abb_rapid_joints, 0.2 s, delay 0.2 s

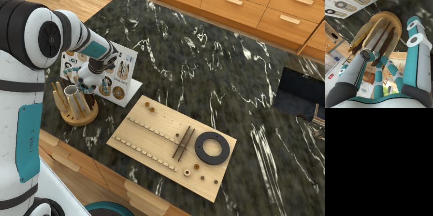R joints -31 40 100 40 50 150, 455 387 209, -29 40 -87, -85 -53 4, 4, tips 0 -10 147, 93 -30 143, 7 8 147, -6 8 147, -93 -30 143. Torso joints 913. Base. Camera 205 -214 954, 45 32 -83, 66 -75 7
MoveAbsJ [-31.4,40.1,100.3,40.3,49.8,150.3], vmax, fine, tool0;
g_MoveTo 4.5;
Set_thumb [0.0,-10.1,146.7];
Set_index [93.5,-30.1,143.3];
Set_middle [6.7,8.0,147.1];
Set_ring [-6.2,8.0,146.5];
Set_little [-93.0,-30.1,143.0];
Set_torso [913.4];
Set_base [0.0,0.0,0.0];

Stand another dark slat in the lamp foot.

MoveAbsJ [-31.4,40.6,100.1,40.6,49.5,150.0], vmax, fine, tool0;
g_MoveTo 0.0;
Set_thumb [0.0,-3.9,143.4];
Set_index [93.4,-30.2,143.4];
Set_middle [2.6,3.5,143.3];
Set_ring [-1.5,3.3,142.9];
Set_little [-93.1,-30.2,142.9];
Set_base [0.0,-0.1,0.0];
